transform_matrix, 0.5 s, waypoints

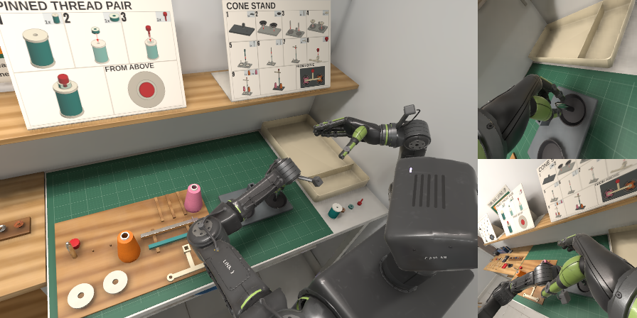R 358 -202 1182, 16 90 -42, 99 -17 0, 96, tips 15 -12 123, 21 106 124, 4 106 125, -13 107 122, -28 104 102. L 443 -175 893, 1 1 -100, -68 74 0, 2, tips 4 -34 125, 27 -57 126, 7 -45 69, -10 -42 61, -22 -41 56. Base. Camera 43 415 1681, 53 -48 -70, -56 -81 14
right matrix: 0.070 0.985 0.156 0.358 0.412 -0.171 0.895 -0.202 0.909 0.001 -0.417 1.182; gripper: 0.096; thumb: 0.015 -0.012 0.123; index: 0.021 0.106 0.124; middle: 0.004 0.106 0.125; ring: -0.013 0.107 0.122; little: -0.028 0.104 0.102
left matrix: -0.737 -0.676 0.009 0.443 -0.676 0.737 0.008 -0.175 -0.012 0.000 -1.000 0.893; gripper: 0.002; thumb: 0.004 -0.034 0.125; index: 0.027 -0.057 0.126; middle: 0.007 -0.045 0.069; ring: -0.010 -0.042 0.061; little: -0.022 -0.041 0.056
base: 0.000 0.000 0.000

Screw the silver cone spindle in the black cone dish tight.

right matrix: 0.069 0.985 0.156 0.357 0.413 -0.171 0.895 -0.202 0.908 0.003 -0.419 1.183
left matrix: -0.737 -0.675 0.010 0.442 -0.675 0.737 0.008 -0.175 -0.012 -0.001 -1.000 0.894; gripper: 0.000; thumb: 0.016 -0.041 0.122; index: 0.017 -0.050 0.124; little: -0.022 -0.041 0.055
